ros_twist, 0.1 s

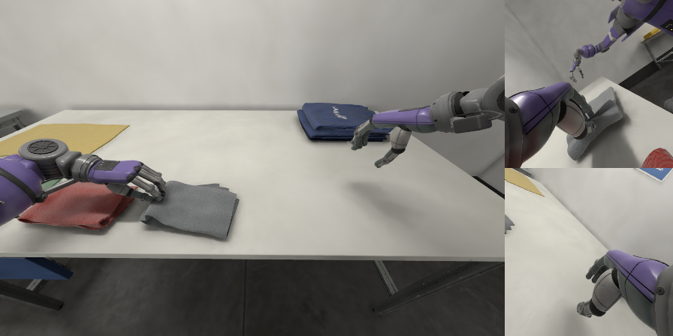R 545 -281 934, 13 6 -99, 90 42 14, 50, tips 15 14 124, 21 79 125, 4 79 125, -13 80 122. L 485 246 839, 0 -53 -85, 0 85 -53, 7, tips 16 -39 123, 21 -61 125, 4 -60 125, -12 -56 122. Base. Head 0 40. Camera 209 0 1170, 76 0 -64, 0 -100 0

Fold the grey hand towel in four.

right_twist: {linear: {x: 0.000, y: 0.000, z: 0.000}, angular: {x: 0.00, y: 0.00, z: 0.00}}
right_gripper: {position: 0.050}
right_thumb: {thumb_x: 0.000, thumb_y: 0.000, thumb_z: 0.000}
right_index: {index_x: 0.000, index_y: 0.000, index_z: 0.000}
right_middle: {middle_x: 0.000, middle_y: 0.000, middle_z: 0.000}
right_ring: {ring_x: 0.000, ring_y: 0.000, ring_z: 0.000}
left_twist: {linear: {x: 0.000, y: 0.022, z: -0.012}, angular: {x: -0.04, y: -0.01, z: -0.01}}
left_gripper: {position: 0.001}
left_thumb: {thumb_x: 0.000, thumb_y: 0.000, thumb_z: 0.000}
left_index: {index_x: 0.000, index_y: 0.000, index_z: 0.000}
left_middle: {middle_x: 0.000, middle_y: 0.000, middle_z: 0.000}
left_ring: {ring_x: 0.000, ring_y: 0.000, ring_z: 0.000}
cmd_vel: {linear: {x: 0.000, y: 0.000}, angular: {z: 0.00}}
head: {pan: 0.00, tilt: 0.00}
